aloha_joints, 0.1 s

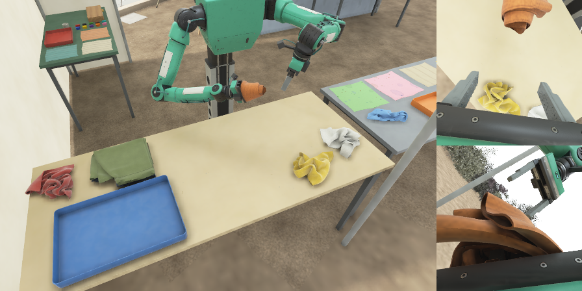R joints 13 32 -35 119 149 0 173, 560 -57 1175, 66 69 31, 1 -42 91, 4. L joints 90 17 -73 73 100 -103 -75, 642 29 1252, -19 -19 -96, -72 70 0, 90. Torso joints 789. Base. Camera 1465 -566 1870, -66 22 -72, 34 94 -2
[1.567, 0.299, -1.270, 1.281, 1.745, -1.796, -1.310, 0.81, 0.226, 0.552, -0.619, 2.084, 2.596, 0.003, 3.027, 0.04, 0.789, 0.000, 0.000, 0.000]

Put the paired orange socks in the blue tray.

[1.567, 0.300, -1.270, 1.282, 1.745, -1.796, -1.309, 0.81, 0.228, 0.553, -0.621, 2.085, 2.598, 0.005, 3.029, 0.00, 0.789, 0.001, -0.009, 0.000]
